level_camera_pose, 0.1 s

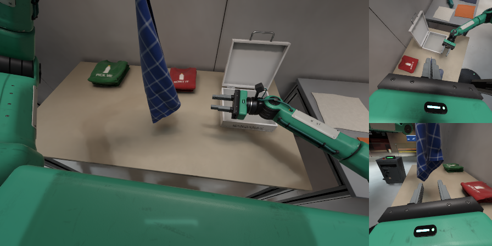R 122 434 405, -97 8 22, 20 -17 96, 38. L -85 71 441, 69 68 25, 13 23 -97, 2. Base. Head 8 55. Camera 1471, 0 82 57, 100 0 0
R531608351403508522520483596038 L479518360569568525513523403002 B500500500 E500500

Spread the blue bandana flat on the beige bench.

R529607351403508522520483596038 L478518361570569520506523403005
